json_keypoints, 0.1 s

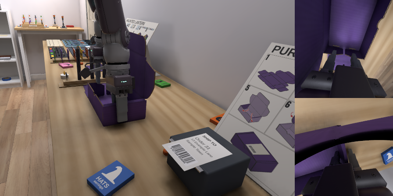R 438 -96 27, -1 -20 -98, 0 -98 20, 29. L 453 115 71, 0 0 -100, -100 -1 0, 48. Base. Camera 266 -589 318, 42 81 -40, 90 -44 6
{"right": {"points": [438.7, -71.2, 145.0, 437.7, -71.6, 22.5, 437.8, -119.8, 32.5]}, "left": {"points": [453.5, 114.7, 190.8, 419.2, 114.5, 70.9, 487.0, 115.3, 70.7]}, "base": [0.0, 0.0, 0.000]}

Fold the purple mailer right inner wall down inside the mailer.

{"right": {"points": [439.9, -71.0, 154.1, 438.8, -72.8, 31.9, 438.9, -118.0, 41.3]}, "left": {"points": [453.6, 115.5, 182.6, 417.6, 115.3, 63.2, 485.4, 116.2, 62.0]}, "base": [0.0, -0.2, -0.001]}
